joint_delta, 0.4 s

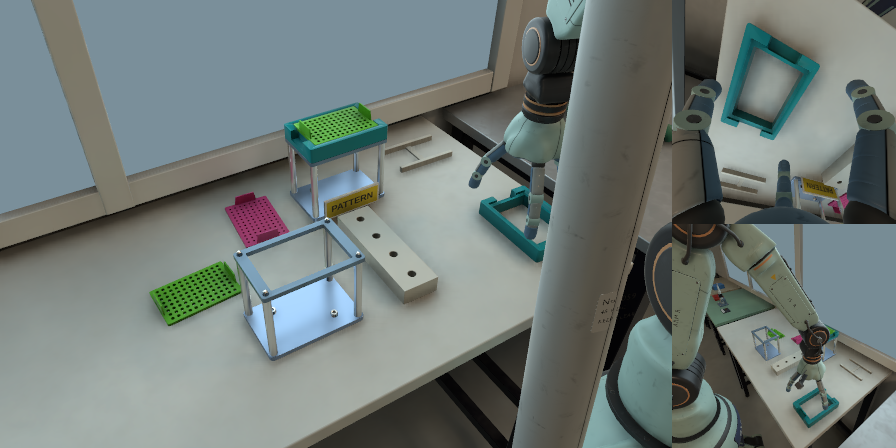R joints 4 13 128 2 31 -106, 351 -28 76, 0 0 -100, -18 98 1, 142, tips 0 -82 147, 71 41 147, -71 41 147. Torso joints 272. Base. Camera -291 432 634, 75 -18 -64, -25 -97 -2

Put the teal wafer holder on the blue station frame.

R518514498495486458500t500500500i500500500m500501500 B500500500
